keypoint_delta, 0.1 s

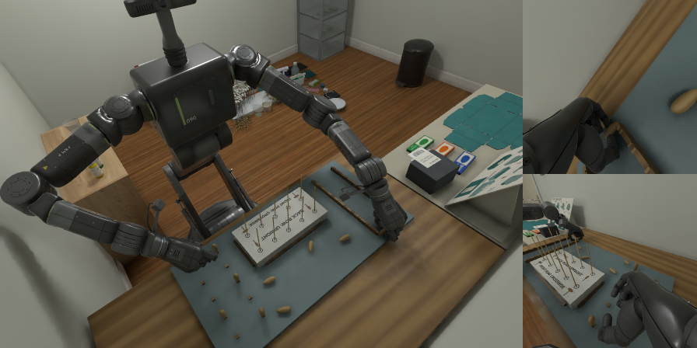R -235 777 449, 32 82 48, 84 0 -55, 19, tips 16 23 106, 17 70 107, 6 44 74, -10 40 66, -21 39 59. L 308 866 528, 15 99 6, -38 0 92, 5, tips 17 -31 107, 18 -59 109, 6 -43 74, -10 -40 66, -22 -39 60. Base. Camera 878, -7 72 69, 100 10 0

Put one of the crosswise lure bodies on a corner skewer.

R500500500496500502504500497t500500500i499500500m500500500r500500500l500500500 L500501500502499496498499505t501496497i501505496m500500497r500500497l501500497 B500500500
